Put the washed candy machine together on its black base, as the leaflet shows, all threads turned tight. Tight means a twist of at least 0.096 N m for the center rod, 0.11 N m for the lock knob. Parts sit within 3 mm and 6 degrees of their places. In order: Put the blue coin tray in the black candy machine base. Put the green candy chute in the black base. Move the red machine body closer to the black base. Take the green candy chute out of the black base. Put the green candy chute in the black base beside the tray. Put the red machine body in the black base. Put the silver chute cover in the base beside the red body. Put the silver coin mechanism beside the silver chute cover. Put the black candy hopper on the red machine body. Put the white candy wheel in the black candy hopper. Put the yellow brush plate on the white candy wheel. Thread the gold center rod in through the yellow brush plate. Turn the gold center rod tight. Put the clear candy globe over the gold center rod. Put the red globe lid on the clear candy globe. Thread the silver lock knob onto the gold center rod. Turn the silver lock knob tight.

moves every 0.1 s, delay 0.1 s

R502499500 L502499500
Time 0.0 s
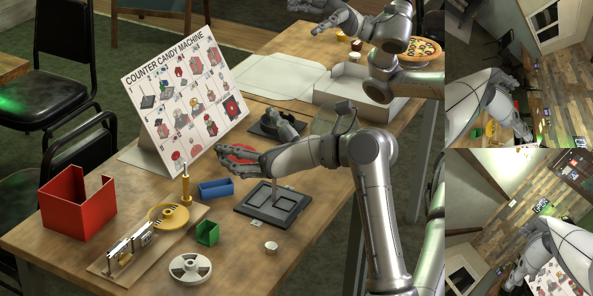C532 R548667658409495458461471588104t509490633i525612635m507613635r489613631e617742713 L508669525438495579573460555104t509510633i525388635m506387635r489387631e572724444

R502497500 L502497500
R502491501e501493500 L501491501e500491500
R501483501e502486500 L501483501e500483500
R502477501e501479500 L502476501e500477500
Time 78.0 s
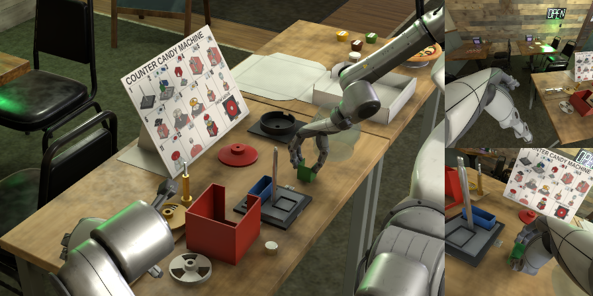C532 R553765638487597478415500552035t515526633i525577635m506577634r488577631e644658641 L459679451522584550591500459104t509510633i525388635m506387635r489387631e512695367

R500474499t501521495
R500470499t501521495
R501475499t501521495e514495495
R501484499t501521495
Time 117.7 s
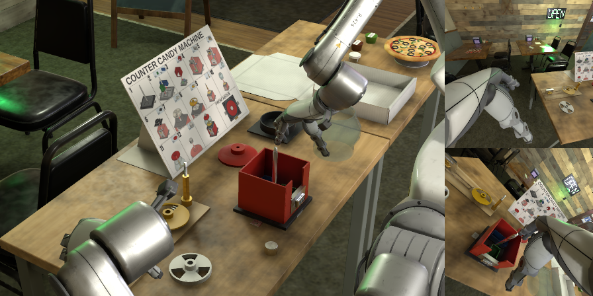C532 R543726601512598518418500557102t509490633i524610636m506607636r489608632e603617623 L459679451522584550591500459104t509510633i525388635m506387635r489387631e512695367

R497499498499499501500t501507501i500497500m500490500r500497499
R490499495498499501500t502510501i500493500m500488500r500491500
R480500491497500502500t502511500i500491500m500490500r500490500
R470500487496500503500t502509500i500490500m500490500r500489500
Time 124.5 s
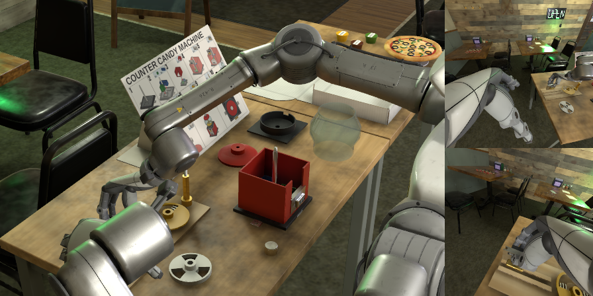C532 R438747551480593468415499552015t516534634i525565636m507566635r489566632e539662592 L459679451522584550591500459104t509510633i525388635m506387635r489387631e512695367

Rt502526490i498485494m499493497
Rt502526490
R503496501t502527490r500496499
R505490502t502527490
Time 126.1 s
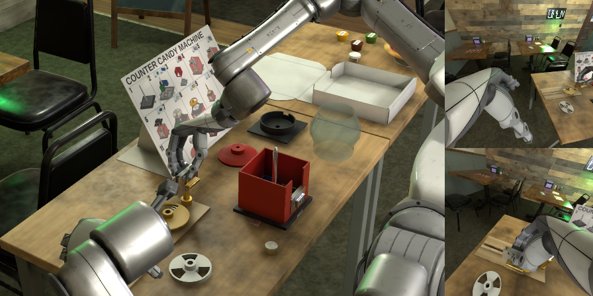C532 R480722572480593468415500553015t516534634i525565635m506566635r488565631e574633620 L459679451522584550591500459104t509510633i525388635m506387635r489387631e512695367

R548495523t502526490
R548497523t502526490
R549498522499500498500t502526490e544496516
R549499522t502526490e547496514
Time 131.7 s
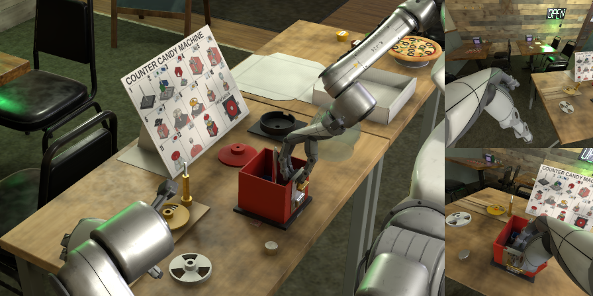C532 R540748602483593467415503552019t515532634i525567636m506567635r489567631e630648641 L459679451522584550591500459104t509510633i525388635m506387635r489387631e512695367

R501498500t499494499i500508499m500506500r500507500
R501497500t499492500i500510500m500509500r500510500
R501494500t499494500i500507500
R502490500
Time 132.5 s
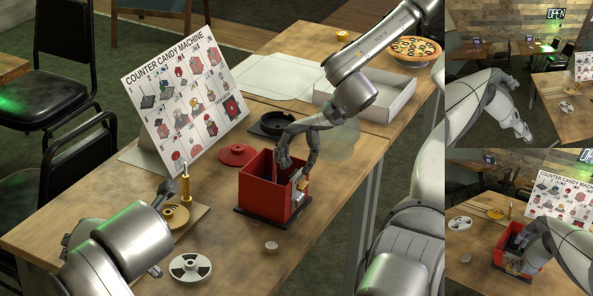C532 R541737602483593467415503553038t514524634i525578636m506577635r489578631e637642638 L459679451522584550591500459104t509510633i525388635m506387635r489387631e512695367

R501470500i500499500e512486492
R501481500
R501490500
hold
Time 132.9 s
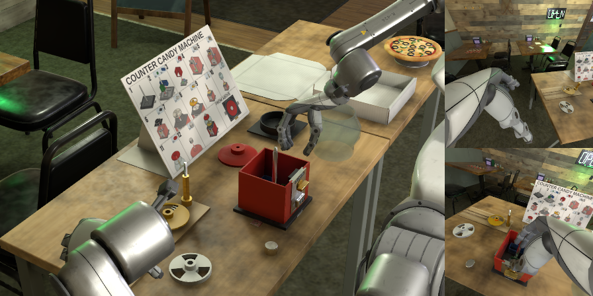C532 R541727602483593468415503552037t514524634i525577636m506577635r489578631e641638635 L459679451522584550591500459104t509510633i525388635m506387635r489387631e512695367

hold
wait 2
Ri500501500
Rt499492502i501511500m500505501r499501500
Rt495472501i501530497m501523499r499512500
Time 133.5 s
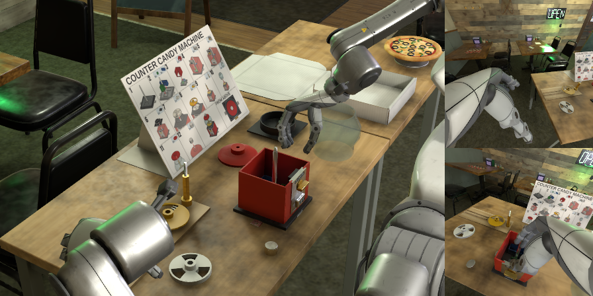C532 R541726602483593467415503552037t514524634i525578636m506577635r489578631e642638635 L459679451522584550591500459104t509510633i525388635m506387635r489387631e512695367

Rt493454493i500547488m501541493r500532496
Rt493448481i499549480m500553481r500550486
Rt496464481m500543478r500552477
Rt498481487i499517488r500534481
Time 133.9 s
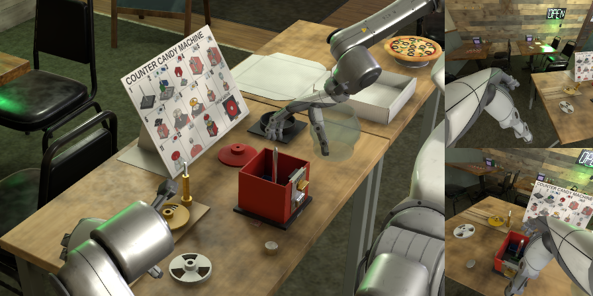C532 R541726602483593467415503552104t507474626i525630621m507626624r489619624e642638635 L459679451522584550591500459104t509510633i525388635m506387635r489387631e512695367

Ri500508493m500510492
hold
Rr500501499
Rt500504504i500499502m500499502r500498502
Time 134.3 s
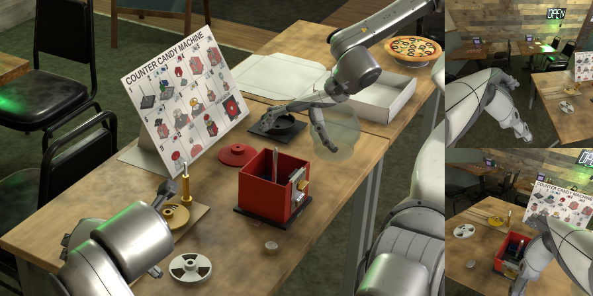C532 R541726602483593467415503552104t506462616i525642612m507643612r489643609e642638635 L459679451522584550591500459104t509510633i525388635m506387635r489387631e512695367

R501500504500502500500t501509508i500495506m500495506r500494505
R501502511500505500500t501510508i500491509m500491509r500491508
R501505520500509500500t501511505i500489509m500489509r500490509
R501507529501513499500t501511504i500489509m500489509r500489509
R501510538501517499500t501510504i500489508m500489508r500489509
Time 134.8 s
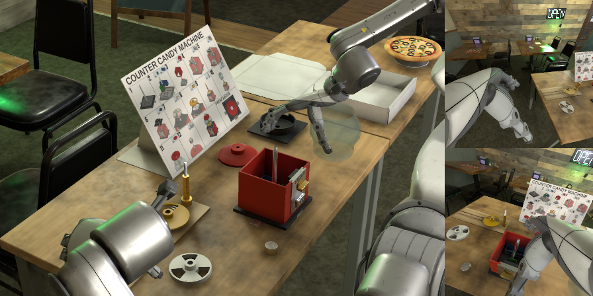C532 R540727606481593468419503558104t507472625i525634620m507634621r489634617e642639636 L459679451522584550591500459104t509510633i525388635m506387635r489387631e512695367

R501511544502519500500t501506503i500492506m500490508r500490507
R501512547502521499500i500494504m500495504r500496503
R501512548502522499500t500499499i500499500m500499500r500497502e488501503
R501511547502522499500t498497499i500494503m500497501
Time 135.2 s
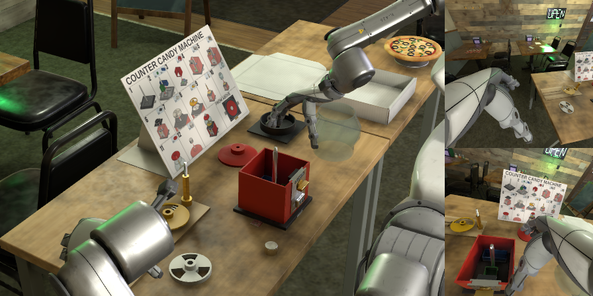C532 R540733627474594477441504581104t508482629i525622629m507622630r489622626e641641637 L459679451522584550591500459104t509510633i525388635m506387635r489387631e512695367

R501511547502522499500t499495498i500499501m500498501r500499501
R500512548502522498500t500500499i500499501
R500512548502522498500t500499498
R500512548502522499500t500502500
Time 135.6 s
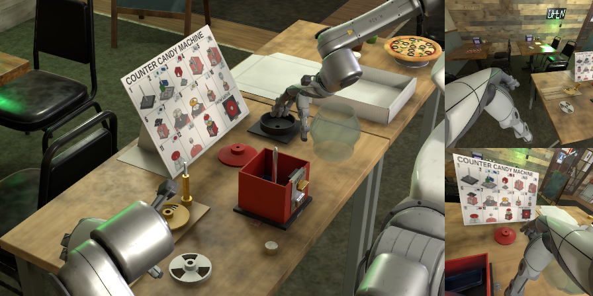C532 R539737645470594486466503594104t507479628i525620630m507621631r489621627e636642638 L459679451522584550591500459104t509510633i525388635m506387635r489387631e512695367

R500512548502522499500t500502501i500499501m500499500e472505504
R499512547502522498500t500511503i500494502m500497500
R499511547502522498500t500501500i501500500m500501500
R500512547501522498500t500499500i500502499m500501500
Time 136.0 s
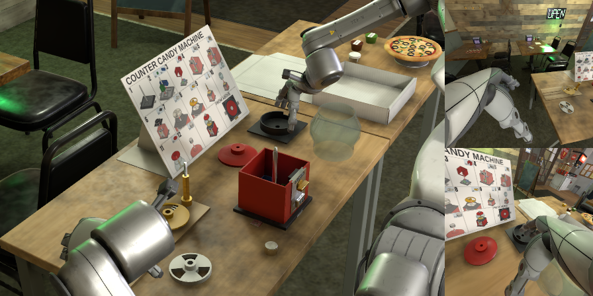C532 R538743666470595497498502600104t508483629i525619631m507619631r489621627e626645640 L459679451522584550591500459104t509510633i525388635m506387635r489387631e512695367

R500512547501522498500
R499512547501522498500
R499511546501521499500
R499510541501518499500
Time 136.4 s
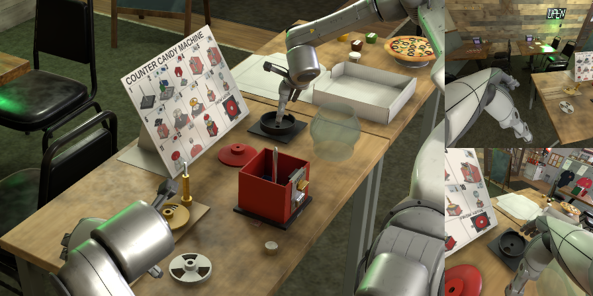C532 R538748687474596507530501595104t508482629i525621630m507620631r489621627e613651641 L459679451522584550591500459104t509510633i525388635m506387635r489387631e512695367

R500508533501515499500
R500504523501511499500
R500502514501507500500
R500501506
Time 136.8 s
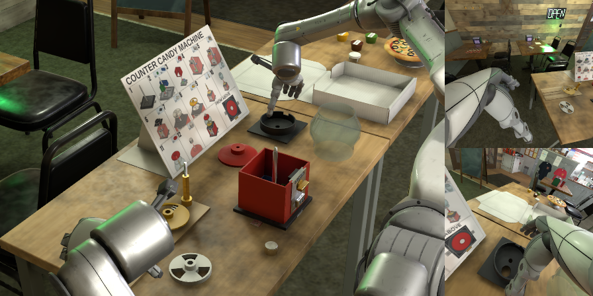C532 R537752702478597512551501586104t508482629i525621630m507620631r489621627e603659641 L459679451522584550591500459104t509510633i525388635m506387635r489387631e512695367

hold
hold
hold
R501503500
R501507500
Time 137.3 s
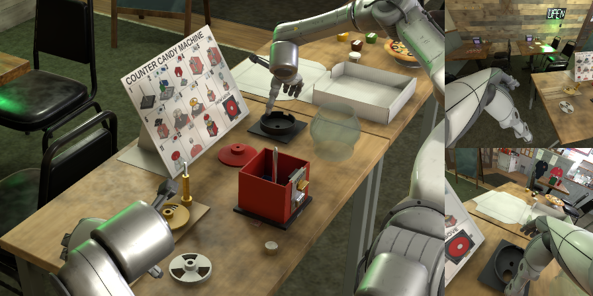C532 R537753704478596514553500585104t508482629i525621630m507620631r489621627e602660641 L459679451522584550591500459104t509510633i525388635m506387635r489387631e512695367

R501513500500500499500e489508499
R501518500
R501521500
R501522500
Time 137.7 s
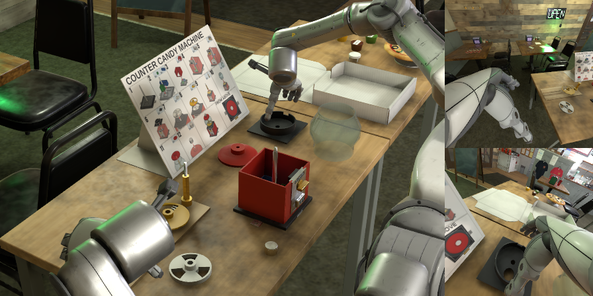C532 R537758704479597514553500585104t508482629i525621630m507620631r489621627e599663641 L459679451522584550591500459104t509510633i525388635m506387635r489387631e512695367

R501520500
R501516499
R501510499
R501504500
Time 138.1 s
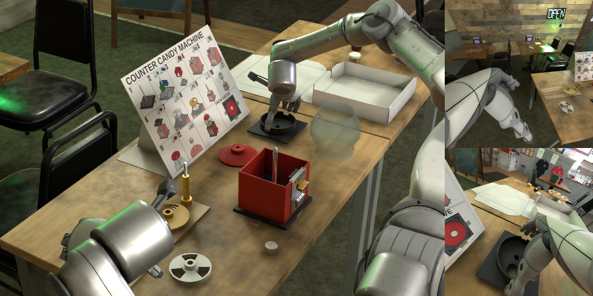C532 R537768704479597513553500585104t508482629i525621630m507620631r489621627e596669641 L459679451522584550591500459104t509510633i525388635m506387635r489387631e512695367

R501501500
hold
hold
Rt500503501i500498501m500499501r500498501
Rt501506503i500495503m500495503r500494503
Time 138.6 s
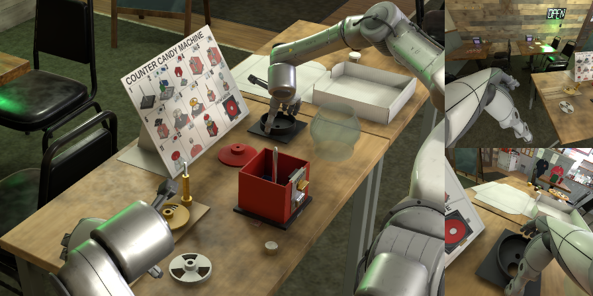C532 R537768704478597514553500585104t508482629i525621630m507620631r489621627e596669641 L459679451522584550591500459104t509510633i525388635m506387635r489387631e512695367

Rt501509505i500491505m500492505r500491504
Rt501510504i500490504m500489503r500490503
Rt501510502i500488502m500489501r500489502
Rt500504501i500498501m500499500r500496501
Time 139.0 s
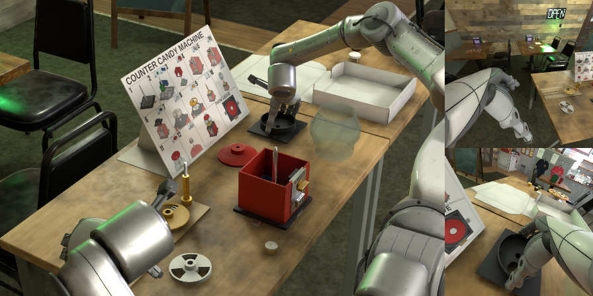C532 R537768704478597514553500585104t509491633i525611635m507611635r489611631e596669641 L459679451522584550591500459104t509510633i525388635m506387635r489387631e512695367

Rt500514503i500495502m500498501r500499500
Rt500527504i499489503m500495501
Rt500532503i499482504m500491501
R501498500t500531503
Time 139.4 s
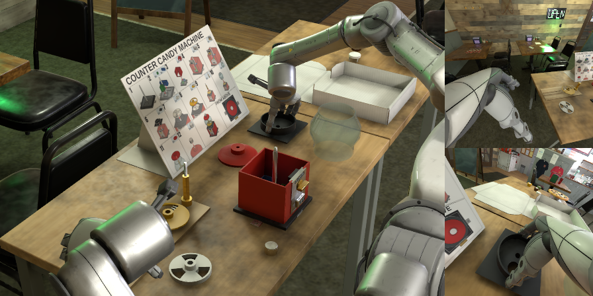C532 R537768704479597514553500585101t509493634i525610635m507611635r489608631e596669641 L459679451522584550591500459104t509510633i525388635m506387635r489387631e512695367

R501495500t500534503i498480504m500489501r500497500
R501488500t500534502i498481503
R501480499t500534502r500494501
R501472499t500534503m500489500r500494501
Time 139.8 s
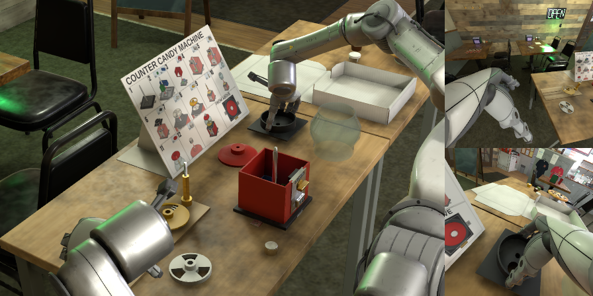C532 R537765704478597514553500585100t509494634i525609636m507610636r489608631e597668641 L459679451522584550591500459104t509510633i525388635m506387635r489387631e512695367

R501469499t500533502m500488500
R501474500t500533502
R501483499t500534502
R501492500t500534502
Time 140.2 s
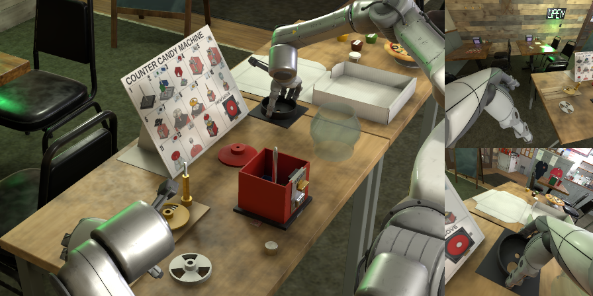C532 R537754704478597514553500585099t509494634i525609636m507610635r489607631e600661641 L459679451522584550591500459104t509510633i525388635m506387635r489387631e512695367

R501496500t500534502
Rt500534502
Rt500534502
Rt499534502
Rt499534502
R501496499500499500500t499534502
